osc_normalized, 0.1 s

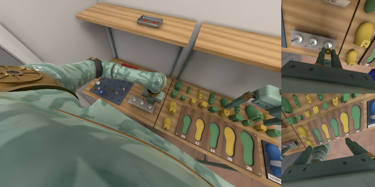R 406 -243 292, 0 0 -100, 0 -100 0, 110. L 343 117 100, 0 1 -100, 11 -99 -1, 20. Base. Head 32 59. Camera 94 36 631, 43 27 -86, 54 -84 0

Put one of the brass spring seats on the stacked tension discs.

[0.000, 0.000, 0.000, 0.000, 0.000, 0.000, -1.00, 0.000, 0.000, 0.000, 0.000, 0.000, 0.000, 0.82, 0.000, 0.000, 0.000, 0.000, 0.000]
